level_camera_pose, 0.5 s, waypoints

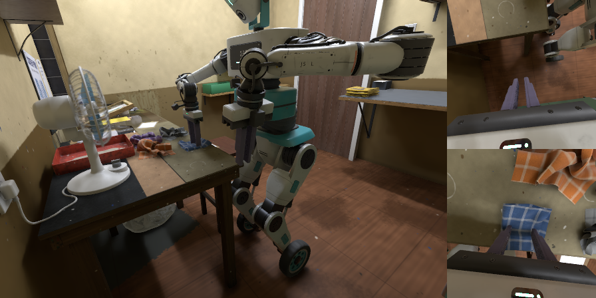R -162 366 997, 0 100 0, -53 0 85, 56. L 41 262 555, -10 98 17, 84 0 54, 16. Base. Camera 1134, -2 38 93, 100 6 0
R460591499500600500447500585056 L510565389490598517584500554016 B500500500

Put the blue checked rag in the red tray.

R459592512500600500446500584056 L510566389490598517584500554016
